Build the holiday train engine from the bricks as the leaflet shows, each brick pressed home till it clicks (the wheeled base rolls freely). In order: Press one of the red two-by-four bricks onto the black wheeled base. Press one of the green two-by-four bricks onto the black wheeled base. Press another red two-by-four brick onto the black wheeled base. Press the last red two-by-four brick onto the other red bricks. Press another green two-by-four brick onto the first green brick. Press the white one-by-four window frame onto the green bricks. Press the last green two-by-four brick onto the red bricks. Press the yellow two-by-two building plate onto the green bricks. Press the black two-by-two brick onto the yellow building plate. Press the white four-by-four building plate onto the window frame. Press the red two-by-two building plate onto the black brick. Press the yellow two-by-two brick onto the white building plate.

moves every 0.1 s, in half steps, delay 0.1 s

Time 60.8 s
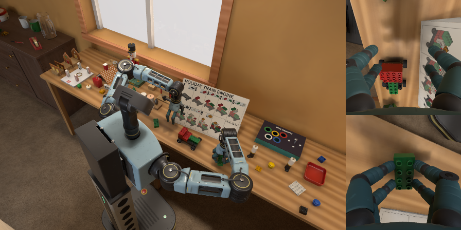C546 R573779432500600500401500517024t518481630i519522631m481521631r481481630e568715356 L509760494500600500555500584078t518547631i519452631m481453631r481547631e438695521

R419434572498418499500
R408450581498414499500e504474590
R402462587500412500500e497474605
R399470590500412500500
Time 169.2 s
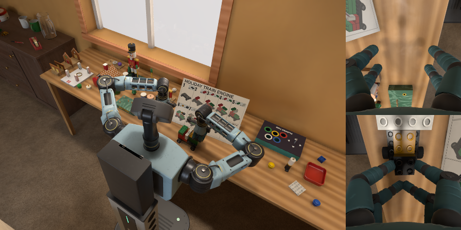C546 R544767459502600503556496583025t519481629i519523631m481504625r481494626e593721400 L490760500500600500444500417078t518547631i519453631m481453631r481546631e414704497

R501494498t500496500i500504500m500504500r500496500
R501476498t500489500i500510500m500516502r500484502
R506456495500504500500t500475501i500522500m500530505r500471504
R533442479500518500500t500479501i500516500m500530505r500471504
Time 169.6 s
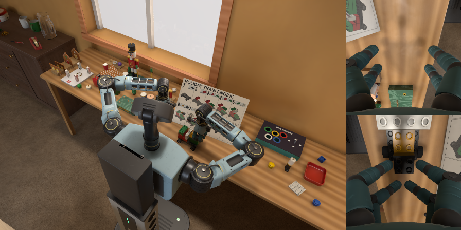C546 R544765459503600503556497583039t519474630i519529631m481513627r481486628e593721400 L490760500500600500444500417078t518547631i519453631m481453631r481546631e414704497

R567442460500536500500t500489501i500510500m500522503r500478502
R604458440500552500500i500502500m500512501r500488501
R628480428499562502500m500506500
R641498420497566500500m500504500
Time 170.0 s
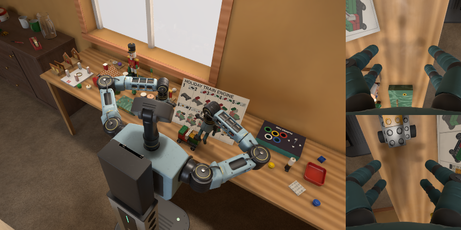C546 R555757453503600502571496570068t519458631i519542631m481539631r481460631e596717393 L490760500500600500444500417078t518547631i519453631m481453631r481546631e414704497

R646510416497568500500
R647516415498568499500r500499500
R647518415498568499500
R647518415500568500500
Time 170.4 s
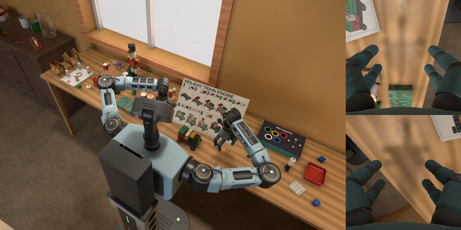C546 R578759440502600501592498540068t519458631i519542631m481542631r481459631e601718371 L490760500500600500444500417078t518547631i519453631m481453631r481546631e414704497

R649518416500568500500
R649518416500570500500
R649518416498570499500
R647518415498568499500
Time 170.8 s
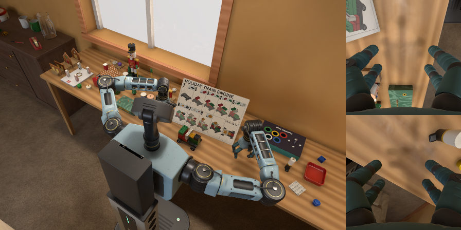C546 R599761429501600501600499508068t519458631i519542631m481542631r481459631e600718353 L490760500500600500444500417078t518547631i519453631m481453631r481546631e414704497

R648518413498568499500
R648518413498568499500
R648518413500570500500
R647518415501570498500
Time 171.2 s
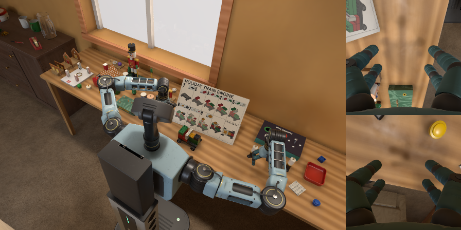C546 R626764414500600500594500466068t519458631i519542631m481542631r481459631e597718344 L490760500500600500444500417078t518547631i519453631m481453631r481546631e414704497

R647518415500568497500
R647520415500568497500
R645518418500566497500
R630516424500560497500
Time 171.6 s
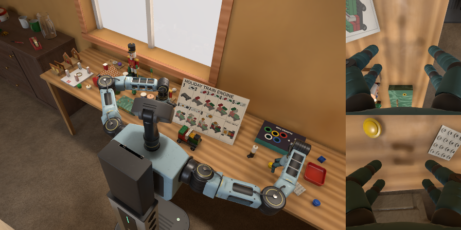C546 R649767401499600500575501434068t519458631i519542631m481542631r481459631e597719344 L491760500500600500444500417078t518547631i519453631m481453631r481546631e414704497

R609514436500550497500
R569508457500534497500
R535504476
R513502489498508496500
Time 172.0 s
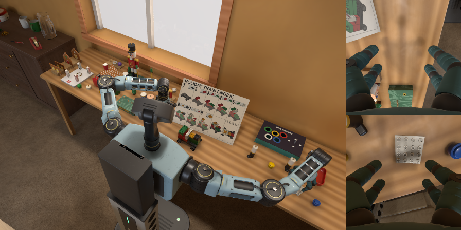C546 R666769392499600501555501416068t519458631i519542631m481542631r481459631e600720353 L491760500500600500444500417078t518547631i519453631m481453631r481546631e414704497

R502500497
hold
hold
hold
hold
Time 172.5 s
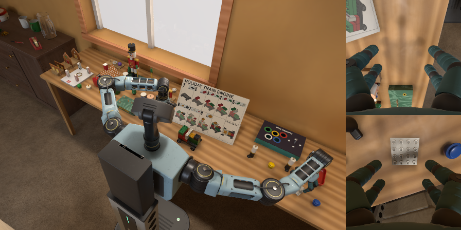C546 R667770391500600500553500415068t519458631i519542631m481542631r481458631e600720354 L491760500500600500444500417078t518547631i519453631m481453631r481546631e414704497

R496496499
hold
hold
R496498499
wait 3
R498526499
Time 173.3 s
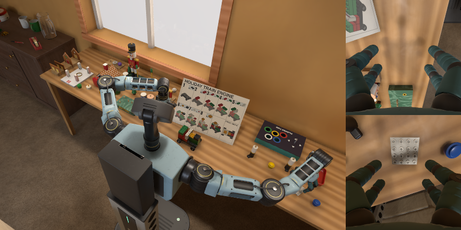C546 R667770391500600500553500415068t519458631i519542631m481542631r481458631e600720353 L491760500500600500444500417078t518547631i519453631m481453631r481546631e414704497

R500554497500502500500
R501570496
R501568496
R500554497
